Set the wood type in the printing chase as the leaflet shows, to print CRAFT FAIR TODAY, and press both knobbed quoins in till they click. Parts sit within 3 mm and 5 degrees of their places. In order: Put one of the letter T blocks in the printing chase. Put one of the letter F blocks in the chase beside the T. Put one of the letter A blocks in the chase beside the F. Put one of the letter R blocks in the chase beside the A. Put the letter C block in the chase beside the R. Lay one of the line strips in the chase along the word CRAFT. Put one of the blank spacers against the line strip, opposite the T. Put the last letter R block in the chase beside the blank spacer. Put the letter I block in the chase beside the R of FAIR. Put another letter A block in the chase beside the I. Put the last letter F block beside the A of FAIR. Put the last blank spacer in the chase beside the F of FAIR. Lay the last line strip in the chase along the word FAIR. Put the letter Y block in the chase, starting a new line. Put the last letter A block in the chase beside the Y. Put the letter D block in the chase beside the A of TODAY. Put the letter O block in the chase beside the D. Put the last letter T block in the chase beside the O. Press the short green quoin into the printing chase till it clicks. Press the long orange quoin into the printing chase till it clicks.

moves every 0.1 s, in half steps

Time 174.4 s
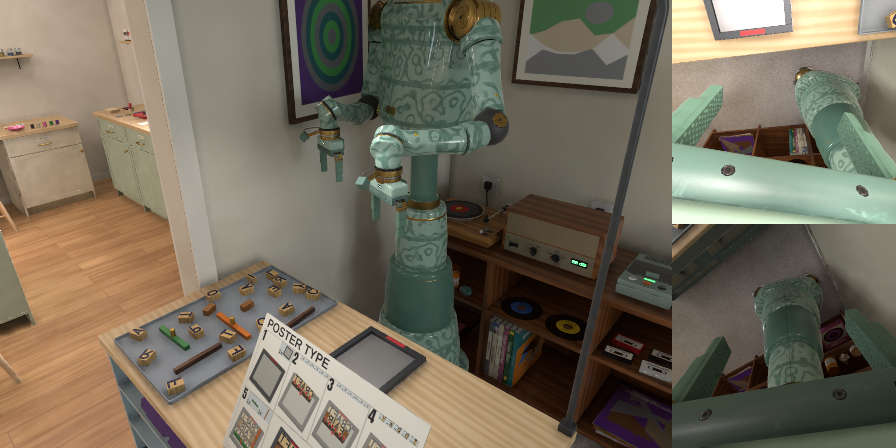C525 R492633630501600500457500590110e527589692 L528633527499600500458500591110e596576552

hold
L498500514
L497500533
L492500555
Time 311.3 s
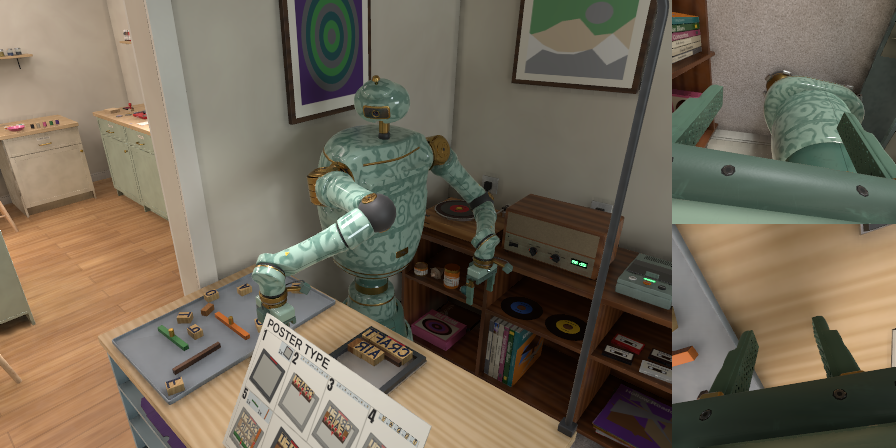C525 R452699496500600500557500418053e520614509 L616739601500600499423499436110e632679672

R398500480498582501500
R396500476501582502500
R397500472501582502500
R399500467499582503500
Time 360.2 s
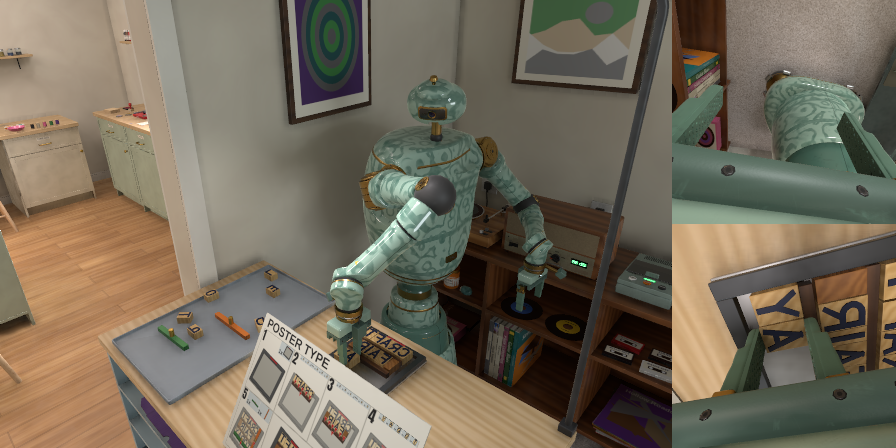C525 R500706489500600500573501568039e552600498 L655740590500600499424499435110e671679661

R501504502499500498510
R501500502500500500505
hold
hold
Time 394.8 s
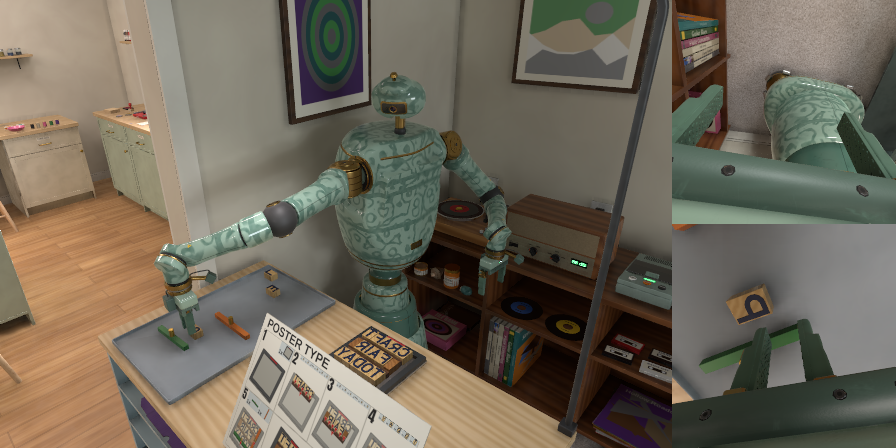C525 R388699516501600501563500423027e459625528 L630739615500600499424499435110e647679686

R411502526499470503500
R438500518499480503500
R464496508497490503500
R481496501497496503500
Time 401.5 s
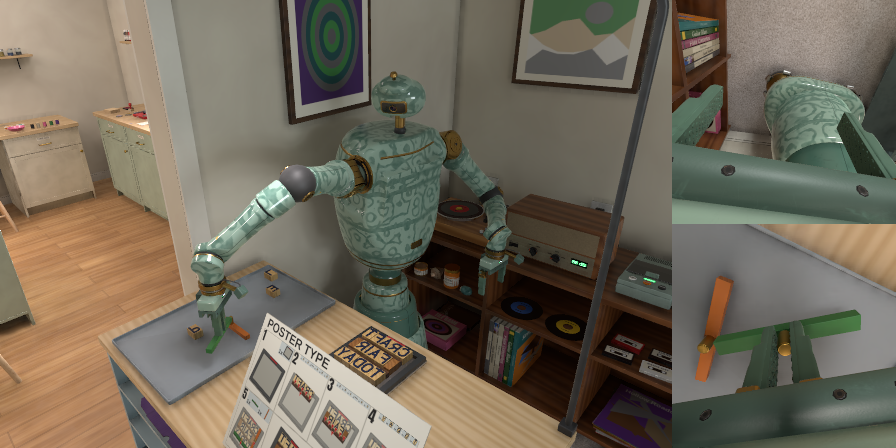C525 R418696506499600499476499403013e475599524 L630739615500600499424499435110e646679686

R613500460501584497500
R613500460501584497500
R613500460499584498500e610514485
R611500461500584500500e611520493
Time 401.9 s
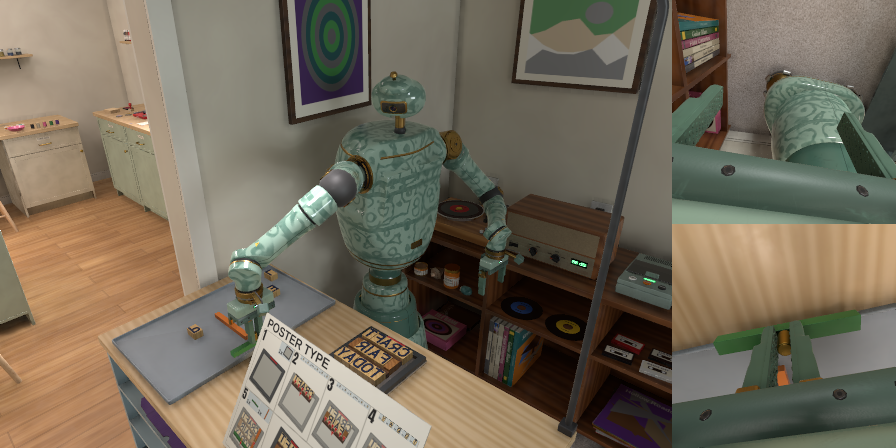C525 R443696497499600499422499437013e500601518 L630739615500600499424499435110e646679686

R609498459502584499500e610530502
R611498459501584497500e606536508
R611500459499584498500e598534515
R611500461499582498500e592536522
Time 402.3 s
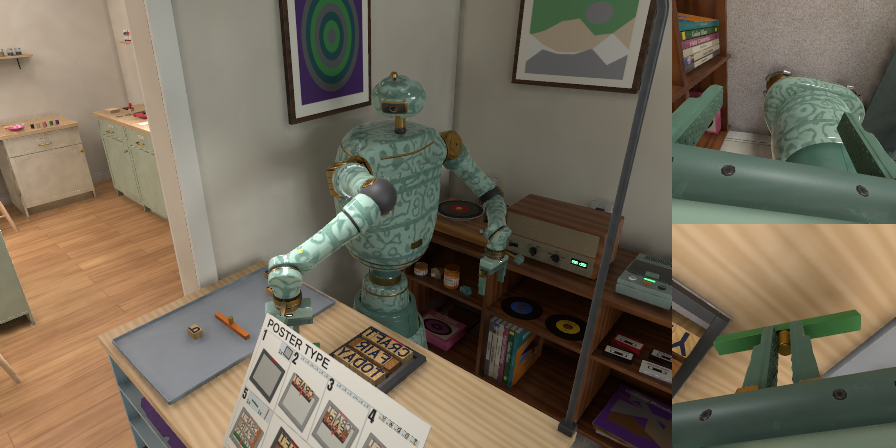C525 R467696487499600500400499496013e524609520 L630739615500600499424499436110e646679686

R611500459499582498500e586538527
R608502458500582500500e573542527
R601508462500578500500e560544526
R581508470497562499500e543534522
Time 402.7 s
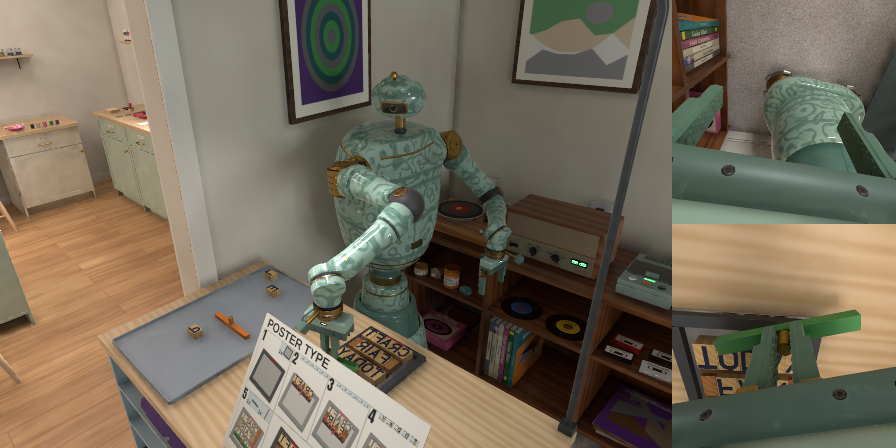C525 R491697478499600500416499555013e541618526 L630739615500600499424499436110e646679686

R557506480497544499500e524524512
R530502488500526500500
R513500495500512500500
hold
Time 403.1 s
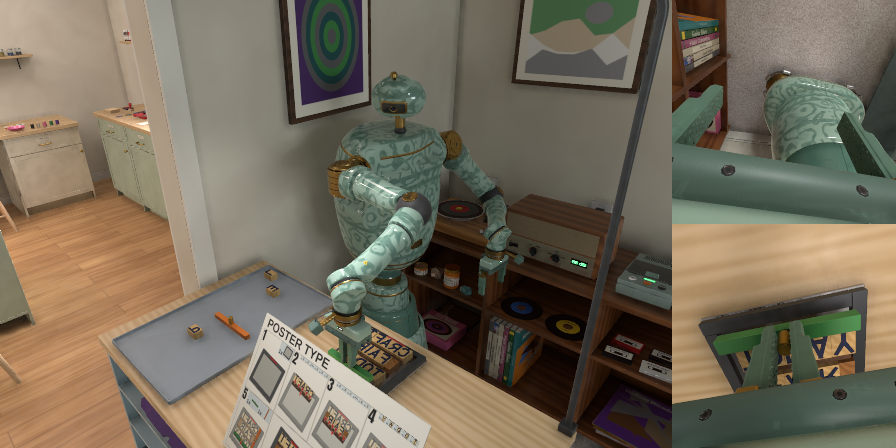C525 R499698475500600500431500572013e545622528 L630740615500600499424499436110e646679686

hold
hold
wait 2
R497498499
hold
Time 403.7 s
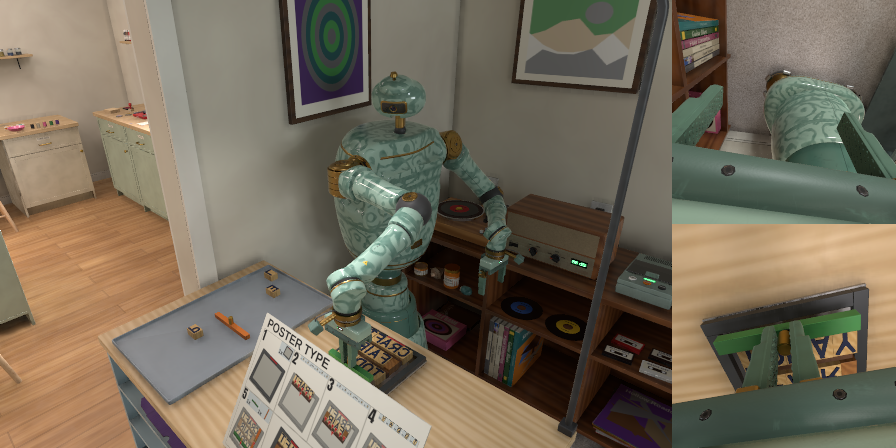C525 R499698475500600500431500572013e545622528 L630740615500600499424499435110e646679686

R498498501
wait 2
R500502504
R498506507500498500500
R498512507
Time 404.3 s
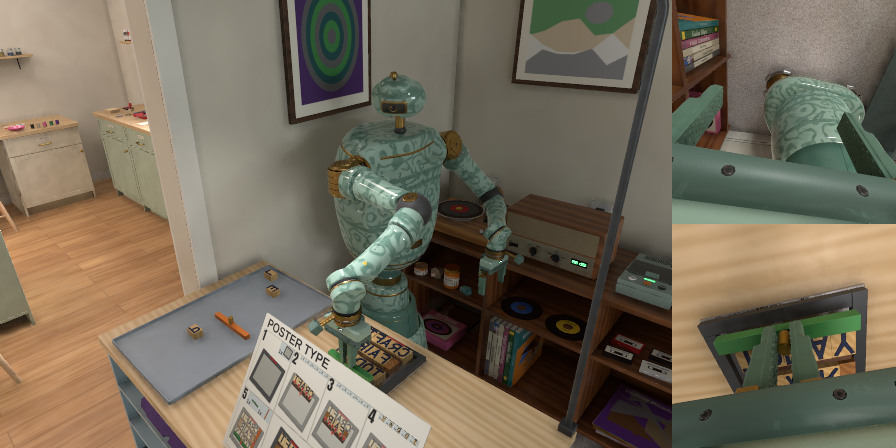C525 R499699476500600500430500572013e545622528 L630740615500600499424499435110e646679686

R499516503
R501516502
R503514503
R505510507
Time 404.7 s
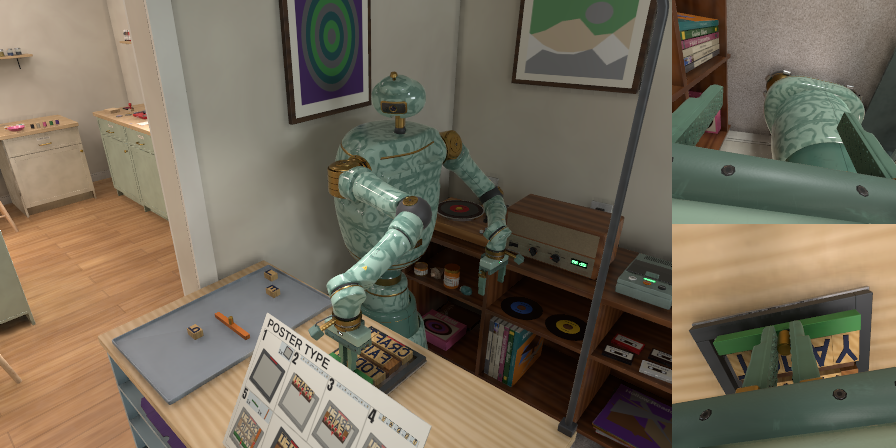C525 R499702476500600500430500571013e545625528 L630740615500600499424499435110e646679686

R508504510
R507500508
hold
R498502501
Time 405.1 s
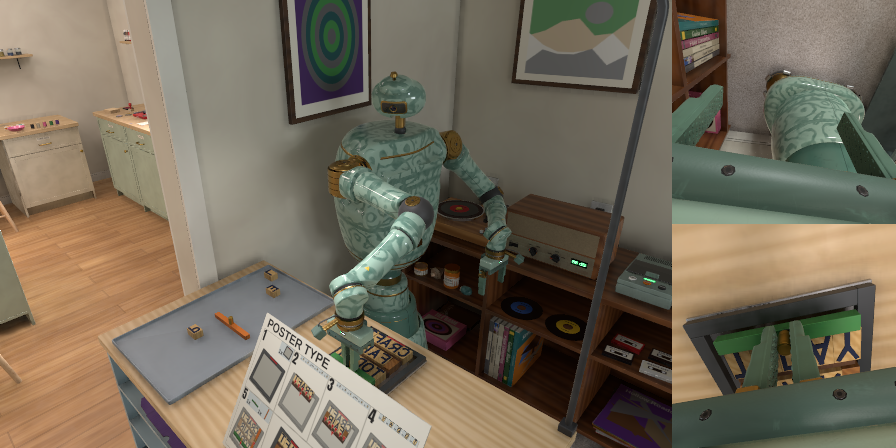C525 R501703477500600500430500571013e547625529 L630740615500600499424499435110e646679686

R498508501
R496510501
R496508501
R496504501
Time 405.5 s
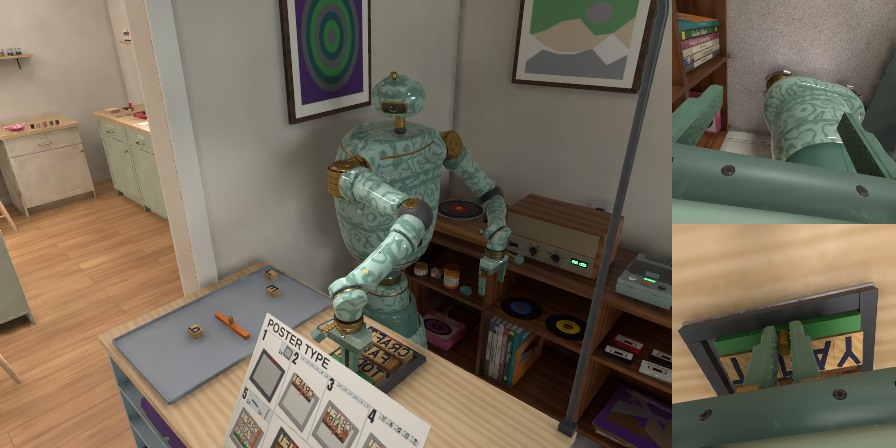C525 R500705477500600500430500572013e546627529 L630740615500600499424499435110e646679686

hold
hold
hold
R500506500
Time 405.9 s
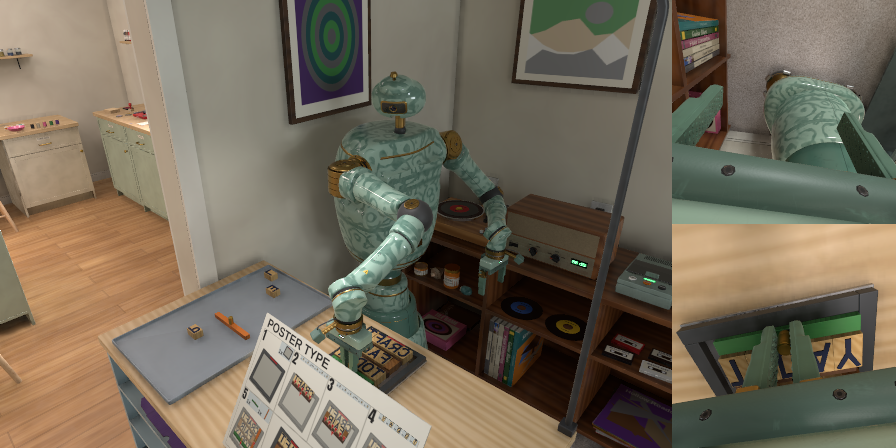C525 R500706477500600500430500572013e546627529 L630740615500600499424499435110e646679686

R500512500
R500514500
R500518500
R500522500
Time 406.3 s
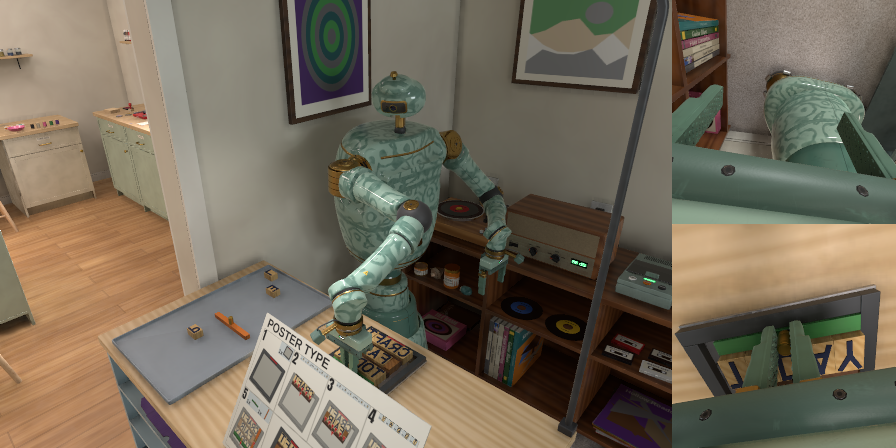C525 R500706477500600499430500571013e545628529 L630740616500600499424499436110e646679686

hold
hold
R500508500
R500496500e503488501
R500494500
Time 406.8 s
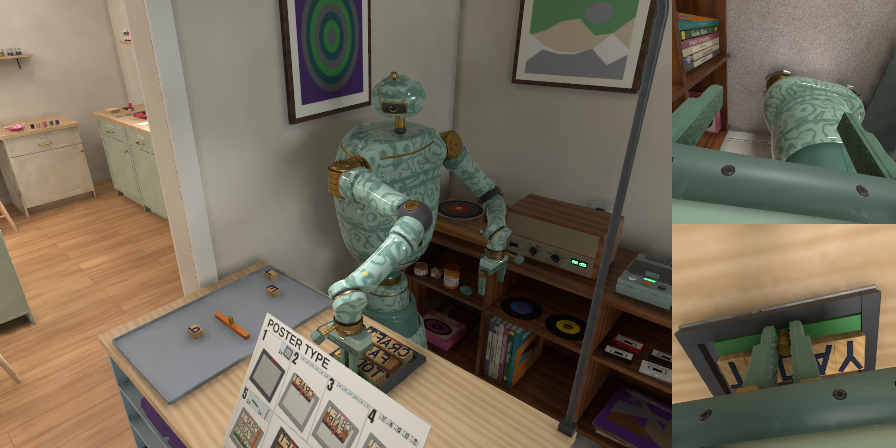C525 R500707477500600499430500571013e546627529 L630740615500600499424499435110e646679686

hold
hold
hold
R500496500500500500511
hold
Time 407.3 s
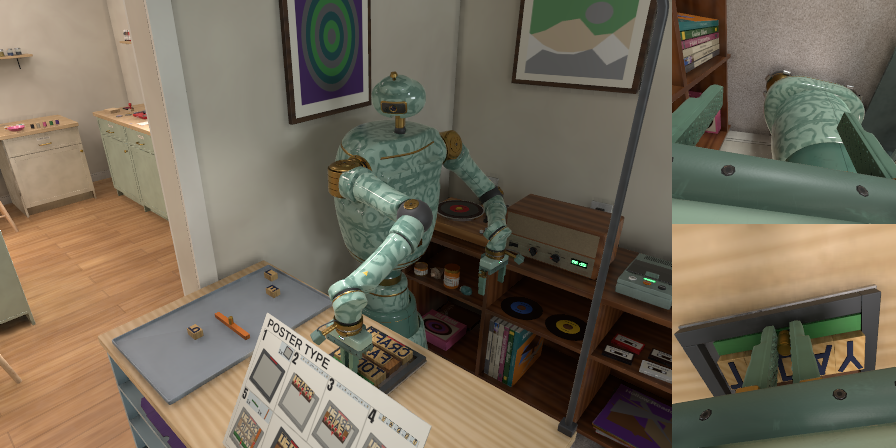C525 R500706477500600499430500571017e546627529 L630739615500600499424499435110e646679686

hold
hold
hold
hold
R498482501
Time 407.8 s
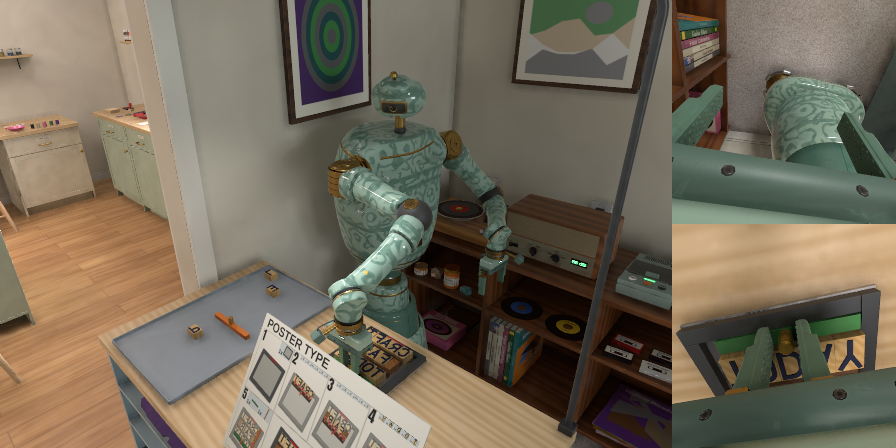C525 R500706477500600500430500571024e546626529 L630740615500600499424499435110e646679686

R495464504
R482462514
R462470524500500500503
R437484537
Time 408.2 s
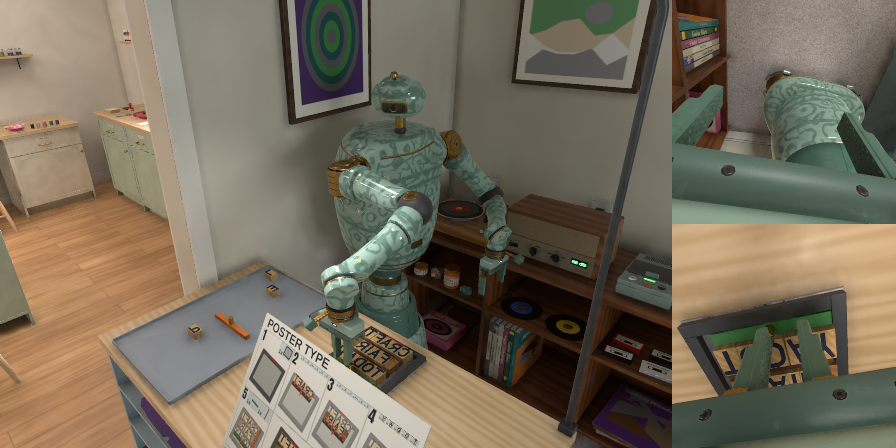C525 R494698481500600499430501571027e546621529 L630740615500600499424499435110e646679686

R418496549e466482479
R407500558e456480474
R402498562e449486473
R400498563502500499500e440488472
